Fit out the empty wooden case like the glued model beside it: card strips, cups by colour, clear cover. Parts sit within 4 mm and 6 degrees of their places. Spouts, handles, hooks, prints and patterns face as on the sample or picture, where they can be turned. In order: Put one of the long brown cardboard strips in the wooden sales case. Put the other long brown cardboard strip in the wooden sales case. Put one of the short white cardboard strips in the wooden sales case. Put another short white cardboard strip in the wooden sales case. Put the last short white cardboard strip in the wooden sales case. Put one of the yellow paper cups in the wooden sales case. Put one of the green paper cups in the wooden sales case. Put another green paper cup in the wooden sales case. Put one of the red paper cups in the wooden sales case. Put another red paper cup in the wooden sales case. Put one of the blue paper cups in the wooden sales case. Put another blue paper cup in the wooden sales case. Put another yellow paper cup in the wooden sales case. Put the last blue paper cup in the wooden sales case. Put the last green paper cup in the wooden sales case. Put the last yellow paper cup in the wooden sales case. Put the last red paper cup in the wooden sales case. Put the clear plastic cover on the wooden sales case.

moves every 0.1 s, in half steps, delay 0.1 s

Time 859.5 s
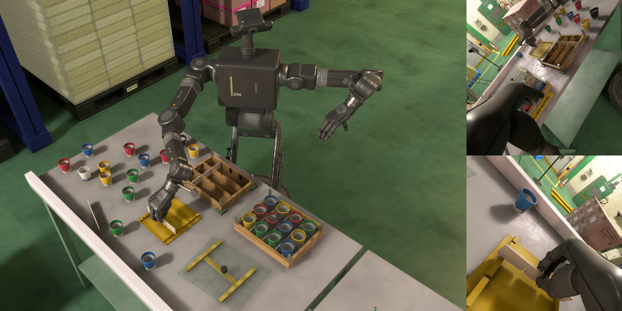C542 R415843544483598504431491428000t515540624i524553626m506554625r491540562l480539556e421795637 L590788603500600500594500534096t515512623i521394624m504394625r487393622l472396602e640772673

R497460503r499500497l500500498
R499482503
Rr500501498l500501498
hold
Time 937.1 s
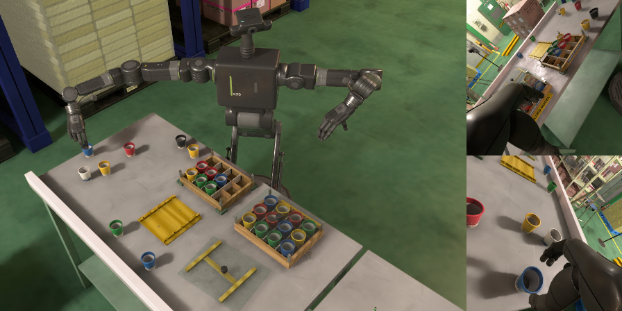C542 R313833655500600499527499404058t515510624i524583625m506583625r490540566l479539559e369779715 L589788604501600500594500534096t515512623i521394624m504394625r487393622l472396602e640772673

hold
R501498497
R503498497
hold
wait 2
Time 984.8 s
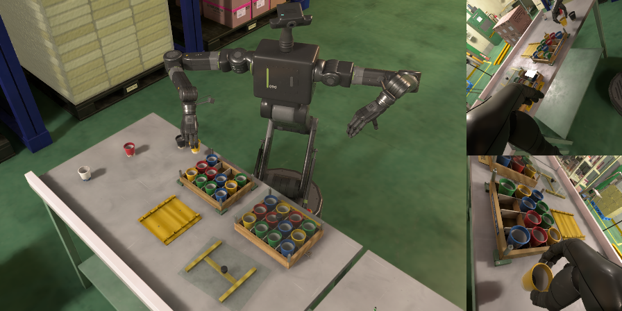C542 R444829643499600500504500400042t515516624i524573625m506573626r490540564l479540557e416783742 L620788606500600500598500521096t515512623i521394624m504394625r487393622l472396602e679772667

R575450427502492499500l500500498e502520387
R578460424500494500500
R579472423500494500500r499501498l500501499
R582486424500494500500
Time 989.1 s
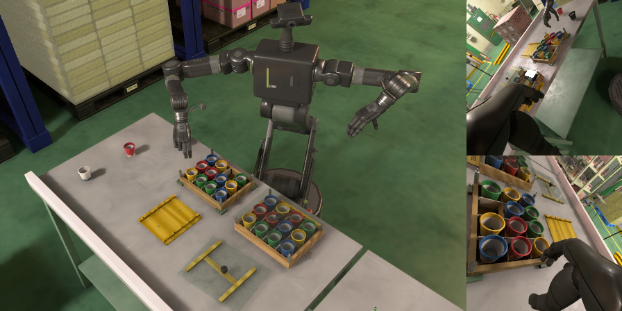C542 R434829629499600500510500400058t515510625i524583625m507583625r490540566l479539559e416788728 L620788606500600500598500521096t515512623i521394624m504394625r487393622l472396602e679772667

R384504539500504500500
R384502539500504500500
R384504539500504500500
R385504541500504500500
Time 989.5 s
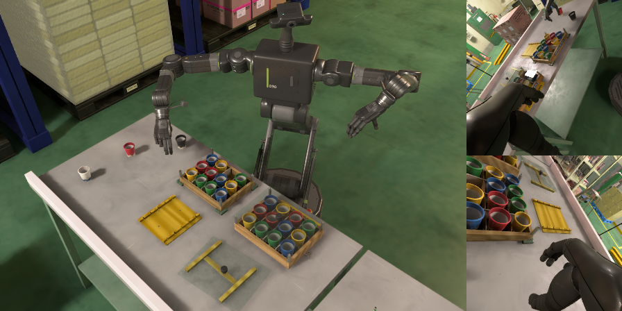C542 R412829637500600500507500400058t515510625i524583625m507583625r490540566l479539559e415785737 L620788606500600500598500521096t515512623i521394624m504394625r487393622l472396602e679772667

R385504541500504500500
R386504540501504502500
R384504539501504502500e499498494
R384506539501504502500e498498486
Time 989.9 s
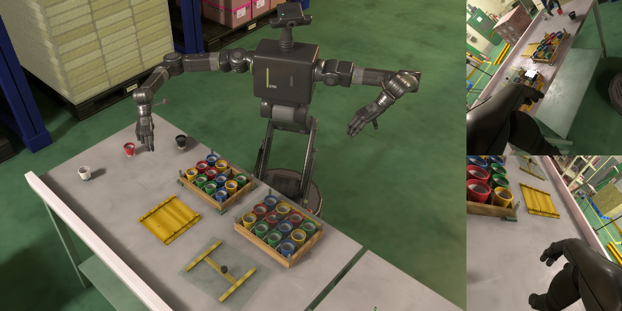C542 R391830644500600499505499400058t515510625i524583625m507583625r490540566l479539559e415784740 L620788606500600500598500521096t515512623i521394624m504394625r487393622l472396602e679772667

R386506538500504500500
R394508537500504500500
R415508529
R435508522501502502500
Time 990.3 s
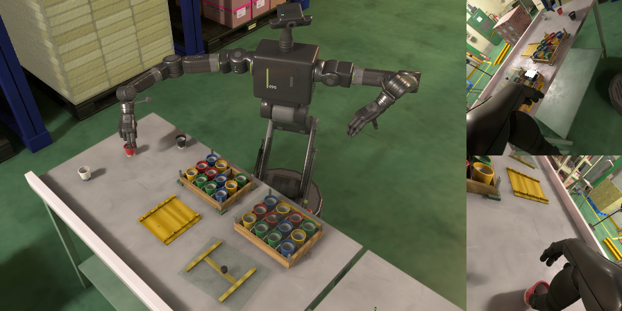C542 R370832651500600499502499400058t515510625i524583625m507583625r490540566l479539559e415785736 L619788606500600500598500521096t515512623i521394624m504394625r487393622l472396602e679772667

R465504511501502502500
R486500504
hold
hold
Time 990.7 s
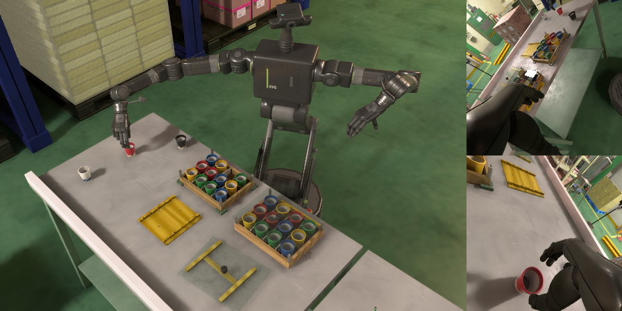C542 R364833654500600499501499400058t515510625i524583625m507583625r490540566l479539559e415786731 L619788606501600500598500521096t515512623i521394624m504394625r487393622l472396602e679772667

hold
hold
R502500499
hold
R504498498
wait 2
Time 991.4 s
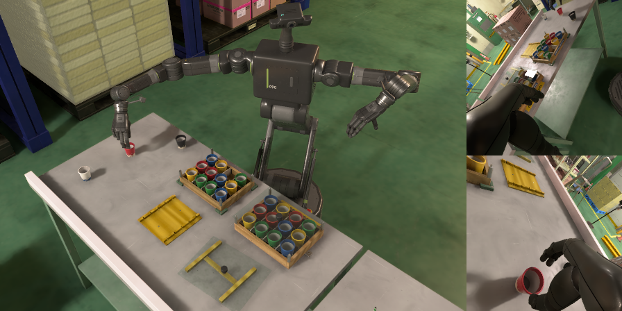C542 R364833653500600500501500400058t515510625i524583625m507583625r490540566l479539559e415786732 L619788606501600500598500521096t515512623i521394624m504394625r487393622l472396602e679772667

hold
R498514501
R496528500
R497536499
R499532498t500502500i500497500m500497500
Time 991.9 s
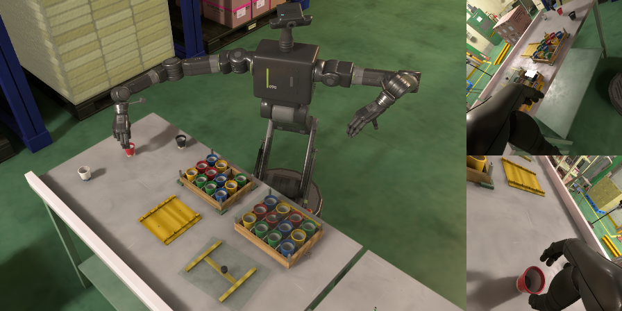C542 R364835654500600500501500400058t515510625i524583625m507583625r490540566l479539559e415787731 L620788606501600500598500521096t515512623i521394624m504394625r487393622l472396602e679772667

R502526499t500505500i500495500m500495500
R500520500i500495500m500495500
Rt500504500i500495500m500495500
Rt500504500i500495500m500494500
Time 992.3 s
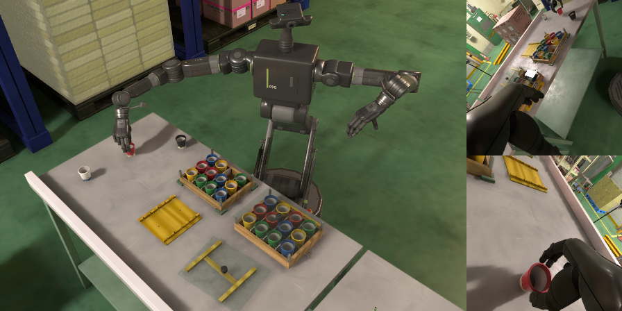C542 R363841653500600500501500400050t515514625i524579625m507578626r490540566l479539559e415789731 L619788606501600500598500521096t515512623i521394624m504394625r487393622l472396602e679772667

R502498499t500504500i500495500m500495500
R502494499t500499500i500495500m500494500
R508476499t500503499i500499499m500499499
R519454494t500507499i499499500m500499499r500500497l500500498
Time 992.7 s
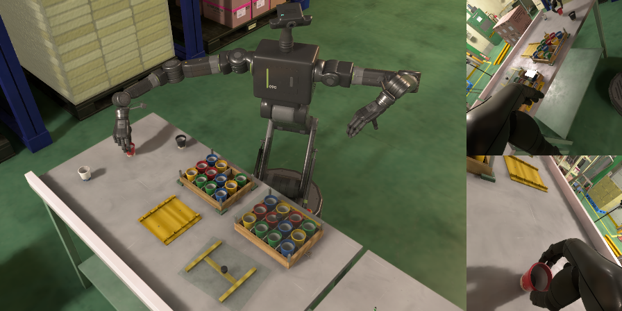C542 R364841653500600500501500400044t515515625i524574626m507573626r490540566l479539559e415789731 L619788606501600500598500521096t515512623i521394624m504394625r487393622l472396602e679772667

R548438481t501509499i499499500m500499499
R578436469t501507500m500497500r500500497l501500497
R602442459t500505499i500496499r500500497
R610452457l500501498
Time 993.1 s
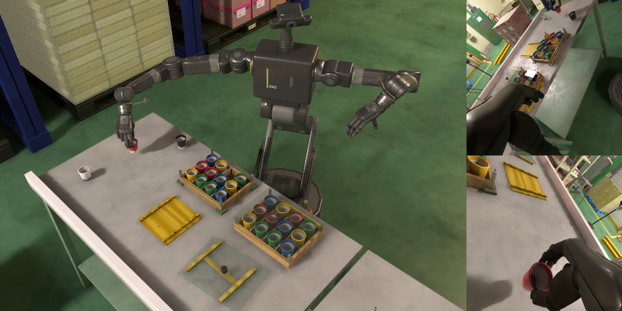C542 R371832650499600500501500400042t515517624i523575626m507574625r490540563l479540557e415785735 L619788606501600500598499521096t515512623i521394624m504394625r487393622l472396602e679772667

R615462453501500497500r500501498
R617466452
R619472451e499490494
R619474451e499494483
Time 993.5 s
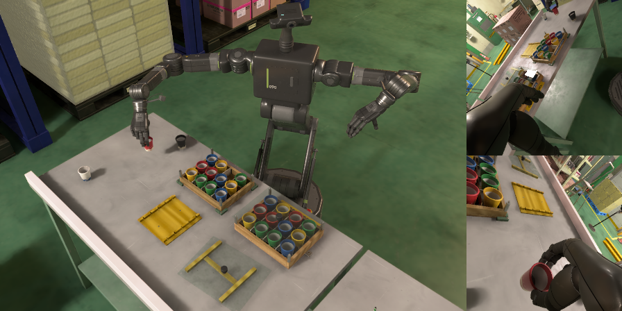C542 R392824642500600500501500400041t515517624i524573625m507573626r490541561l478540555e415784738 L620788606501600500598500521096t515512623i521394624m504394625r487393622l472396602e679772667

R619476453
R618480454
R617482452
R617482452
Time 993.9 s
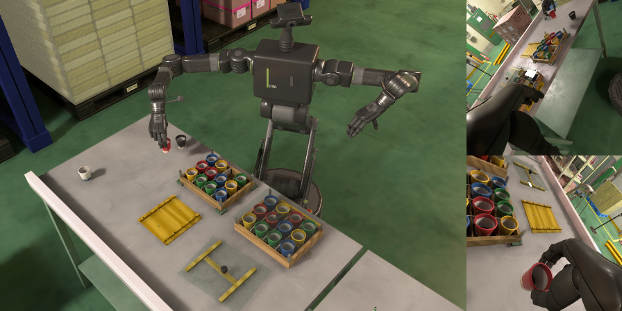C542 R414820633500600500501500400041t515517624i524573625m507572626r490541560l478541555e415783734 L620788606501600500598500521096t515512623i521394624m504394625r487393622l472396602e679772667

R619484451
R618484454
R619488453
R618490454e517508416
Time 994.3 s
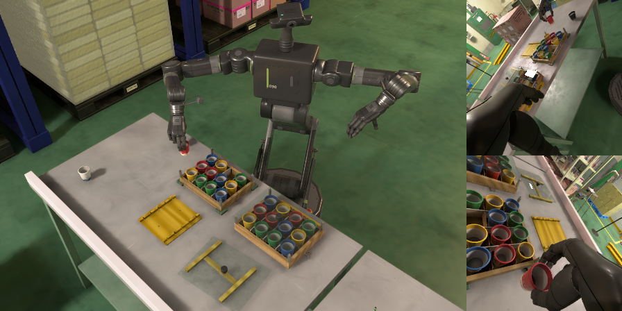C542 R436817624500600500501500400041t515517624i524573625m507572626r490541560l478541555e416786722 L620788606501600500598500521096t515512623i521394624m504394625r487393622l472396602e679772667

R617494452e522504411
R618498454e527504409
R619502453e535508406
R618510454e542512407
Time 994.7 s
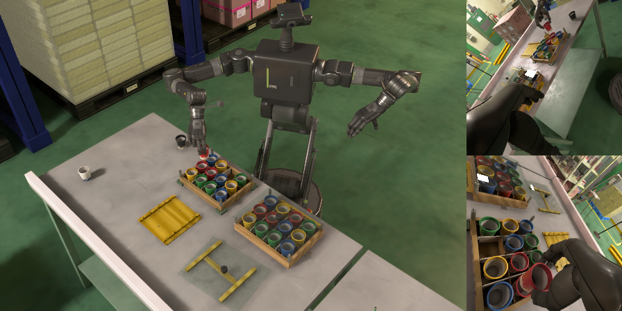C542 R458816615500600500501500400040t515518624i524573625m507572626r490541560l478541555e420787706 L620788606501600500598500521096t515512623i521394624m504394625r487393622l472396602e679772667

R612526457e546516412
R600540460
R571552473
R539548485t501504500i500499500m499497499r500501499l501500499
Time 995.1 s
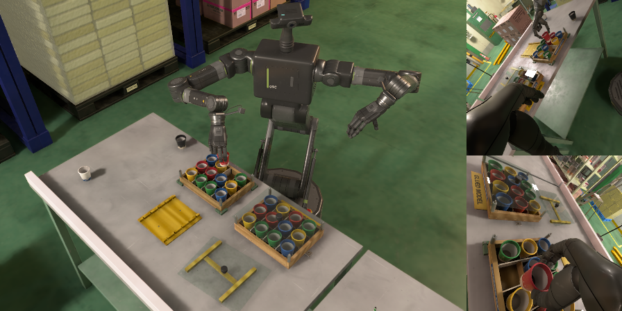C542 R479820607500600500501500400040t515518624i524573625m507572626r490541560l478541555e428790689 L620788606500600500598500521096t515512623i521394624m504394625r487393622l472396602e679772667

R514534496
hold
Rt500505500i500497500
R499498503
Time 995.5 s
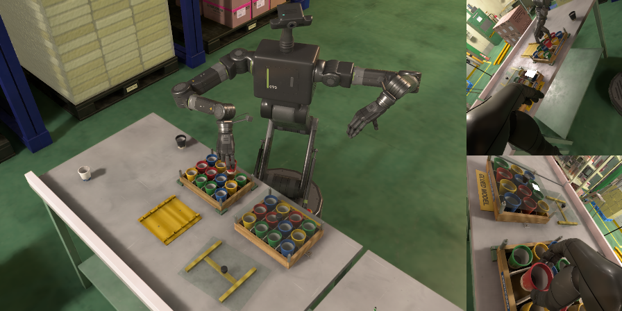C542 R485827604500600500501500400040t515518624i524573625m506572625r490542560l479541554e431794686 L620788606500600500598500521096t515512623i521394624m504394625r487393622l472396602e679772667

hold
hold
hold
R495498504
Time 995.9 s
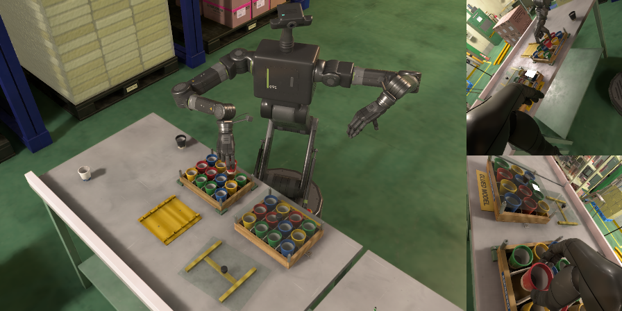C542 R485827604500600500501500400040t515518624i524573625m506572625r490542560l479541554e431794686 L620788606500600500598500521096t515512623i521394624m504394625r487393622l472396602e679772667

hold
hold
hold
R496514502
R496530502
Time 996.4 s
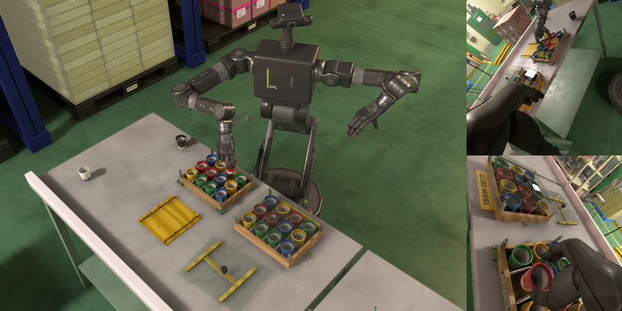C542 R484827605500600500501500400040t515518624i524573625m506572625r490542560l479541554e430794686 L620788606500600500598500521096t515512623i521394624m504394625r487393622l472396602e679772667

R496544502
R498544501
R498540501
R499530503t500504500i500498500
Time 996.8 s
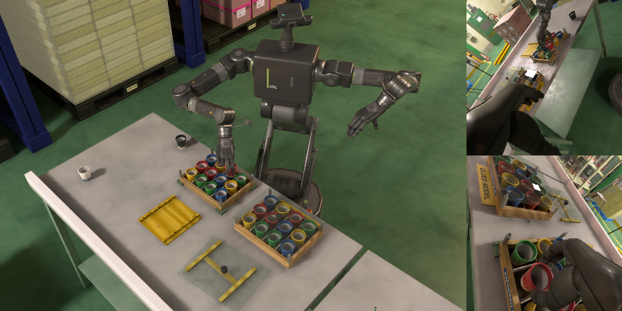C542 R484834605500600500501500400040t515518624i524573625m506572625r490542560l479541554e431797687 L620788606500600500598500521096t515512623i521394624m504394625r487393622l472396602e679772667

R499522503t500501500i500499500m500499500
R499514503t500499500i500501500m500501500
R498508501t500499500i500502500m500502500
Rt500498500i500502500m500502500
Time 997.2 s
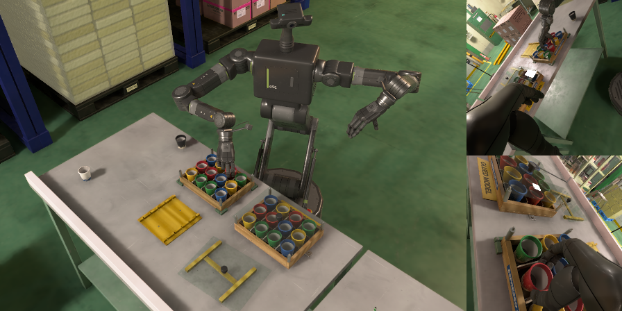C542 R484839605500600500501500400041t515517625i524573626m506572625r490542560l479541554e431799688 L620788606500600500598500521096t515512623i521394624m504394625r487393622l472396602e679772667

R498500501t500497500i500503500m500503500
Rt500495500i500506500m500507500r500500501l500500501
Rt500495500i500507500m500509500r500500502l500499502
R499494503l500498503
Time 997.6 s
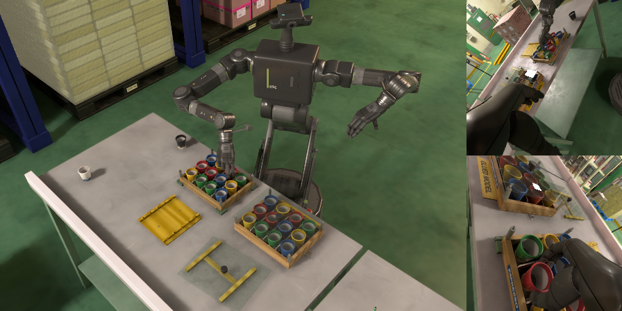C542 R484839605500600500501500400049t515514625i524578626m506577625r490542560l479541554e431800688 L620788606500600500598500521096t515512623i521394624m504394625r487393622l472396602e679772667

R498478501r500500502l501498503
R498458495t500505500i499497500m500496500r500499505l500500504
R492446462498502501500i499495500m500494500e513470470
R485446423500506500500t500505500i500495500e530468449
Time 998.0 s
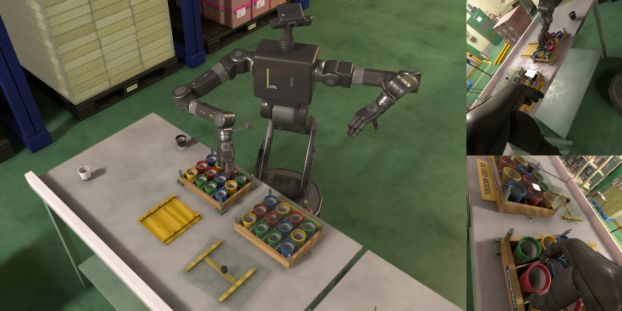C542 R484836604500600500501500400056t515511625i524582626m506582625r490541563l479539558e431798687 L620788606500600500598500521096t515512623i521394624m504394625r487393622l472396602e679772667

R481458393500506500500t500504500i500495500m500495500e545470434
R477470381500508500500t500504500i500495500m500495500e556476429
R476478377498508501500t500504500e566478427
R477482379498508501500t500503499m500498499r500500499l501500499e575476427
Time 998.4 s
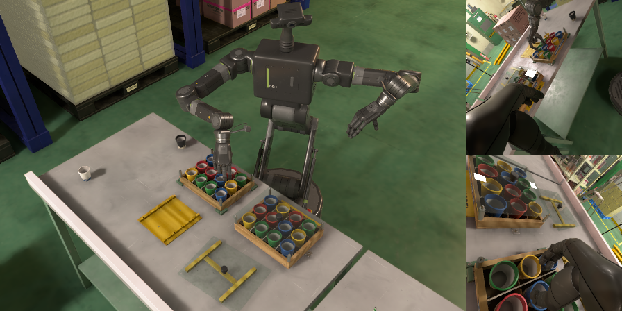C542 R481828587500600500497500400042t515517625i524575626m506575626r490540566l478539560e438793677 L620788606500600500598500521096t515512623i521394624m504394625r487393622l472396602e679772667

R477484381498506501500t500505499i500497499m500497499r500500497l501500498
R477488385498506501500t500501500i500499500m501500500r499500500l501500500
R482492405498506501500r500500501l500500501
R485498428496506502500i500501500
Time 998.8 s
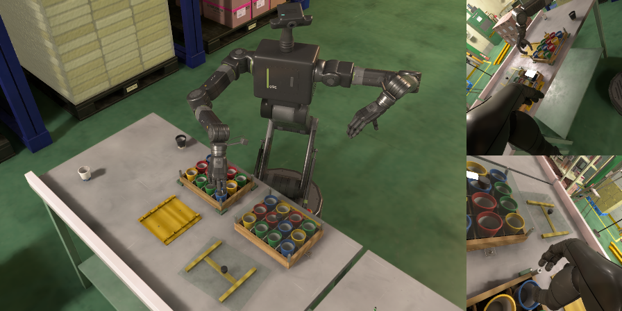C542 R477826565500600501493501400035t515522624i523571625m506572625r490540565l479539559e454788663 L620788605501600500598500521096t515512623i521394624m504394625r487393622l472396602e679772667

R491500460
hold
hold
hold
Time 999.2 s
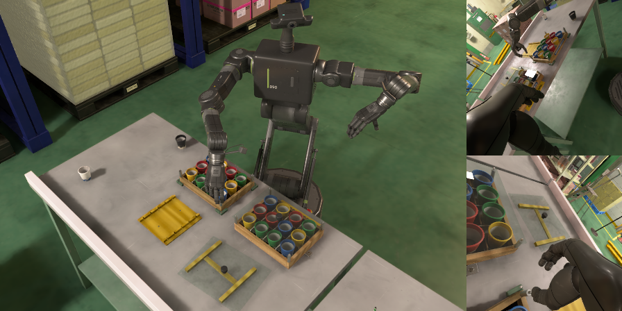C542 R475826555500600500491500400037t515521624i523572625m507573625r490540566l479539560e465785656 L620788605500600500598500521096t515512623i521394624m504394625r487393622l472396602e679772667

R499498503500500500500
hold
hold
hold
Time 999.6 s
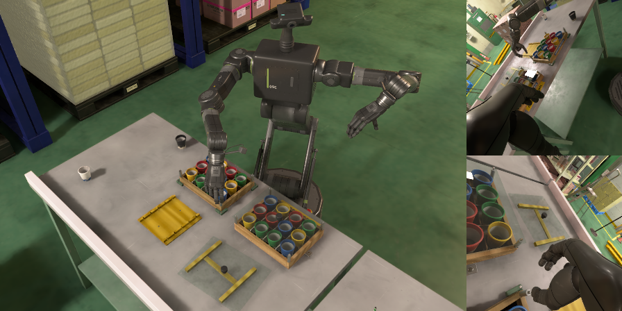C542 R475826555500600500491500400037t515521624i523572625m507573625r490540566l479539560e465785656 L620788605500600500598500521096t515512623i521394624m504394625r487393622l472396602e679772667

R497498503
hold
hold
hold
hold
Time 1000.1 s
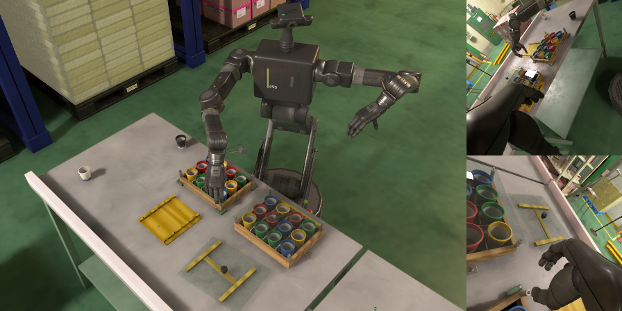C542 R475826555500600500491500400037t515521624i523572625m507573625r490540566l479539560e465785656 L620788605500600500598500521096t515512623i521394624m504394625r487393622l472396602e679772667

B501503499
B504508496
R499498503 B507514492
B511520488
B514526485
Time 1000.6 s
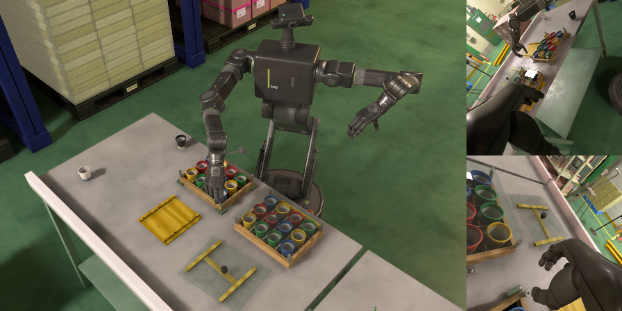C542 R475825554500600500490500401037t515521624i523572625m507573625r490540566l479539560e467785655 L620788603501600500598500520096t515512623i521394624m504394625r487393622l472396602e681772664

B517532482
B520538479
B522542476
B525547474
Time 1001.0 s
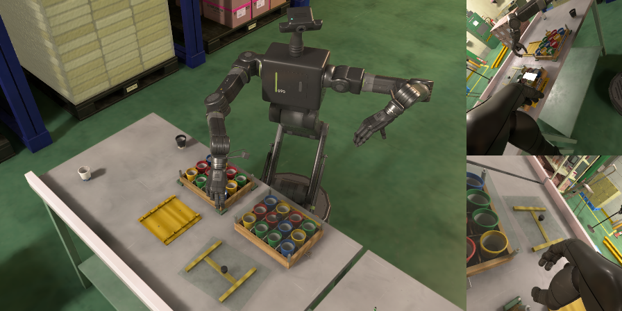C542 R477826547500600500485500401037t515521624i523572625m507573625r490540566l479539560e473785649 L624788589501600500599500515096t515512623i521394624m504394625r487393622l472396602e688772647

B527551471
B530555469
B531557467
B533560466
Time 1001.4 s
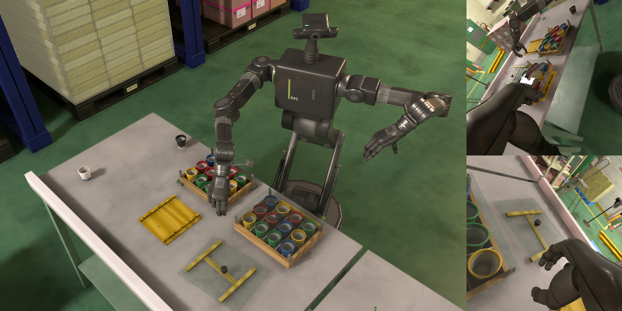C542 R479825537500600500477500403037t515521624i523572625m507573625r490540566l479539560e484785639 L630788567500600500600500507096t515512623i521394624m504394625r487393622l472396602e697772620

B534563464
B535564464
B535564463
B536565463
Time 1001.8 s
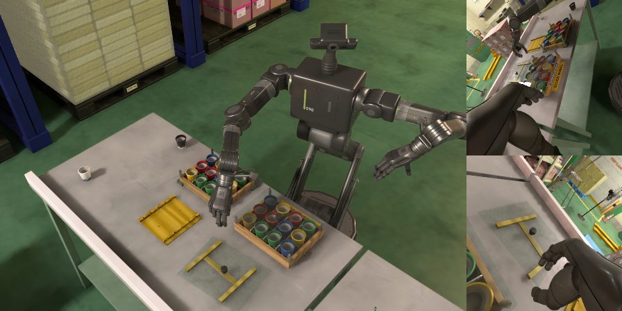C542 R481826524499600500467500406037t515521624i523572625m507573625r490540566l479539560e495785625 L633788539500600500600500497096t515512623i521394624m504394625r487393622l472396602e706772584

B535564463
B535564464
B534562464
B533561466
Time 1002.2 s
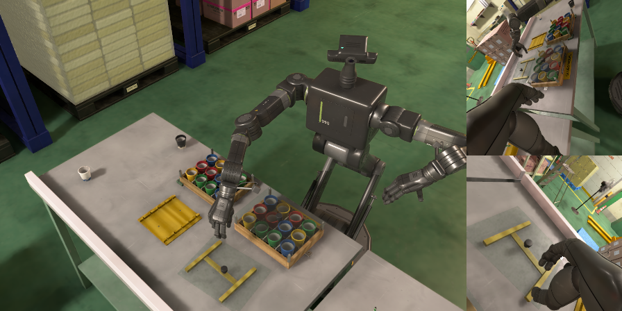C542 R481826510499600500457500410037t515521624i523572625m507573625r490540566l479539560e505785609 L634788509500600500599500486096t515512623i521394624m504394625r487393622l472396602e711772547

B531557468
B529554469
B527551471
B525547473
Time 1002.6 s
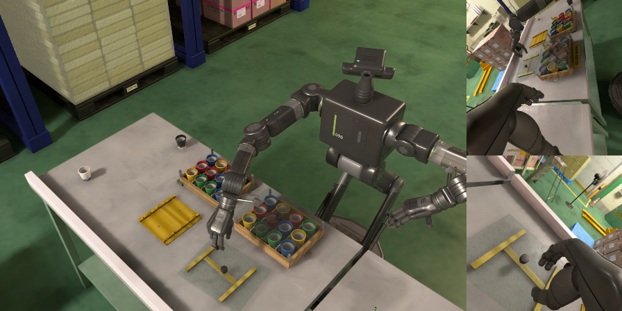C542 R480826498499600500449500414037t515521624i523572625m507573625r490540566l479539560e513785595 L632788482500600500597500477096t515512623i521394624m504394625r487393622l472396602e712772513

B523542476
B520537479
B516532482
B513526486
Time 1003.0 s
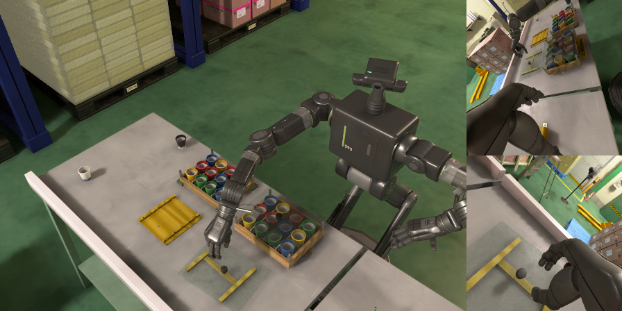C542 R478826489500600500443500418037t515521624i523572625m507573625r490540566l479539560e518785583 L629788462500600500596500470096t515512623i521394624m504394625r487393622l472396602e711772487

B510520489
B507514492
B504507495
hold
